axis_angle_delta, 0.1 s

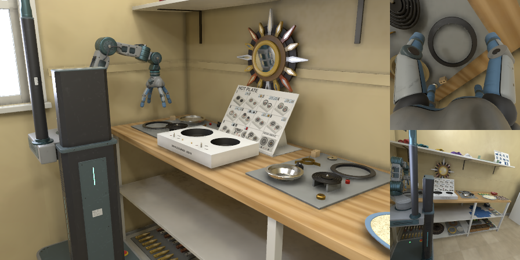R 153 -522 146, 0 0 -100, 100 2 0, 160, tips 0 -93 158, 93 0 158, 0 93 158, -93 0 158. Base. Camera -1678 437 505, 80 -54 -25, -56 -83 -2

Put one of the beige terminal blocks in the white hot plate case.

position: -0.1 0.0 0.0; rotation: -0.01 -1.00 0.01 0.1; thumb: 0.0 0.0 0.0; middle: 0.0 0.0 0.0; ring: 0.0 0.0 0.0
base: 1.1 0.0 0.2
